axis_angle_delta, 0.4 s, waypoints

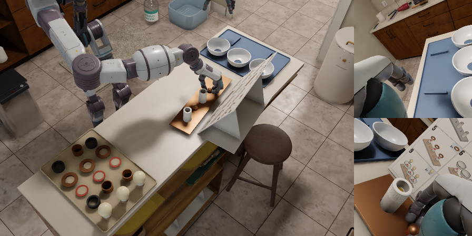R 709 289 42, 0 -1 -100, 71 70 -1, 21, tips 21 37 153, 33 78 154, 9 79 154. L 382 612 194, 1 0 -100, -70 -71 0, 119, tips 22 14 152, 34 -130 153, 9 -130 155. Camera 1557 -551 1267, -50 38 -78, 60 80 0

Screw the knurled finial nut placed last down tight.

right position: 0.1 -0.1 0.0; rotation: 0.07 0.03 1.00 12.8; gripper: 1.0; thumb: 0.1 1.1 -0.2; index: 0.0 -0.4 0.0; middle: 0.0 -0.4 -0.1
left position: 0.0 0.0 0.0; rotation: 0.43 0.89 -0.13 0.1; thumb: 0.0 0.0 0.0; index: -0.1 0.1 0.0; middle: 0.0 0.0 0.0
